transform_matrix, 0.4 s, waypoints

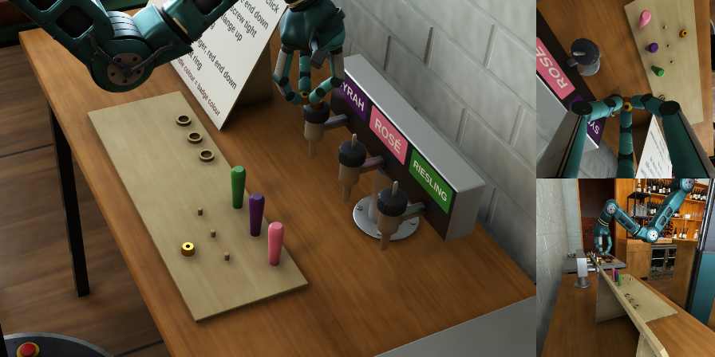R 464 270 227, 0 0 -100, -99 17 0, 13, tips 0 -14 151, 15 8 152, -12 7 151. Base. Camera 709 -799 1010, -20 72 -66, 95 30 4
matrix: -0.168 -0.986 -0.003 0.464 -0.986 0.168 0.002 0.270 -0.002 0.003 -1.000 0.227; gripper: 0.013; thumb: 0.000 -0.014 0.151; index: 0.015 0.008 0.152; middle: -0.012 0.007 0.151
base: 0.000 0.000 0.000

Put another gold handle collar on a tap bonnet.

matrix: -0.273 -0.962 0.002 0.543 -0.962 0.273 0.001 0.230 -0.001 -0.002 -1.000 0.242; gripper: 0.001; thumb: 0.000 -0.005 0.147; index: 0.004 0.002 0.147; middle: -0.002 -0.002 0.145
